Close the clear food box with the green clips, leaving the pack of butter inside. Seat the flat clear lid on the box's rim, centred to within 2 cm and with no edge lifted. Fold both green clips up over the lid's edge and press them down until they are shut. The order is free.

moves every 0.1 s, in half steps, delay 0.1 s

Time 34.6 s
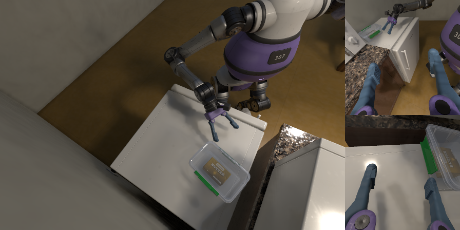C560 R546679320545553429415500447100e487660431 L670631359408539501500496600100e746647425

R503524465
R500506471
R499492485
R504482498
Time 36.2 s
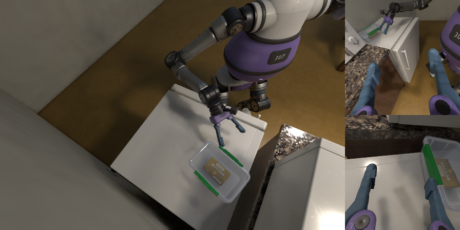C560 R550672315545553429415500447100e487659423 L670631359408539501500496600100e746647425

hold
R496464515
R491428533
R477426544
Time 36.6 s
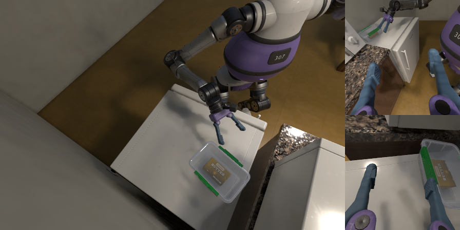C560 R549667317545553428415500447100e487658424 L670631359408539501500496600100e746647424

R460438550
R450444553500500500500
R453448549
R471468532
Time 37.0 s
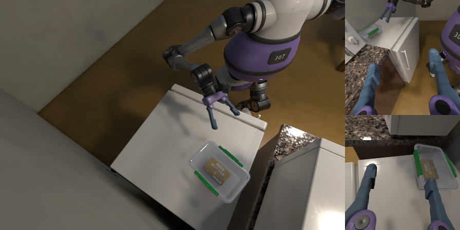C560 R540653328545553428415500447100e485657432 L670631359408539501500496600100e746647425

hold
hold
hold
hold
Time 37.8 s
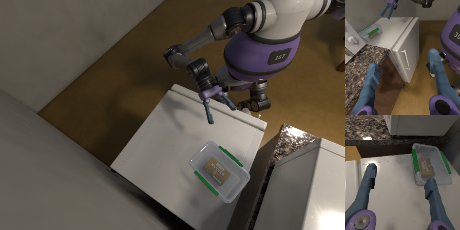C560 R538650330545553428415500447100e485658435 L670631359408539501500496600100e746647424

hold
hold
hold
hold
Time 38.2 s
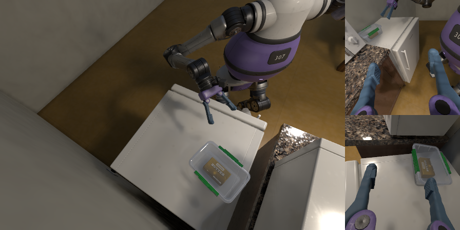C560 R538650330545553428415500447100e485658435 L670631359408539501500496600100e746647424

done
